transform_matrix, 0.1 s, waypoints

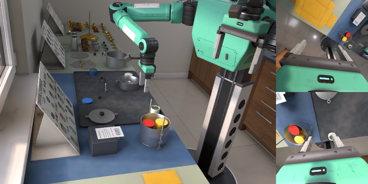R 430 -155 966, 0 1 -100, -35 -94 -1, 68. L 532 332 1286, 0 -1 -100, 0 -100 1, 110. Base. Camera 1168 691 1504, -57 -68 -46, -80 60 10
right matrix: 0.937 -0.349 -0.003 0.430 -0.349 -0.937 0.007 -0.155 -0.005 -0.006 -1.000 0.966; gripper: 0.068
left matrix: 1.000 0.000 -0.001 0.532 0.000 -1.000 -0.007 0.332 -0.001 0.007 -1.000 1.286; gripper: 0.110
base: 0.000 0.000 0.000

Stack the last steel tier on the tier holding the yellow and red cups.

right matrix: 0.945 -0.326 -0.009 0.385 -0.326 -0.946 0.004 -0.249 -0.009 -0.001 -1.000 0.958
left matrix: 1.000 0.000 -0.001 0.532 0.000 -1.000 0.001 0.332 -0.001 -0.001 -1.000 1.286
base: 0.000 0.000 -0.001
